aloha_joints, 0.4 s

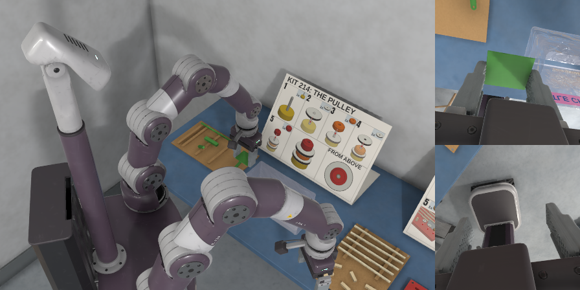R joints -3 21 0 112 0 46 3, 428 -169 233, 0 0 -100, 0 -100 0, 94. L joints 24 15 32 96 -1 37 12, 399 339 151, -1 1 -100, 57 -82 -1, 53. Torso joints 712. Base. Camera 60 -737 1319, 16 69 -70, 97 -23 0
[0.412, 0.266, 0.553, 1.681, -0.018, 0.651, 0.206, 0.56, -0.055, 0.366, 0.007, 1.959, -0.002, 0.810, 0.056, 1.00, 0.712, 0.000, 0.000, 0.000]

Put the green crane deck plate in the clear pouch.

[0.176, 0.316, 0.523, 1.616, 0.003, 0.695, 0.430, 0.46, -0.054, 0.365, 0.007, 1.959, -0.001, 0.810, 0.055, 1.00, 0.712, 0.000, 0.000, 0.000]
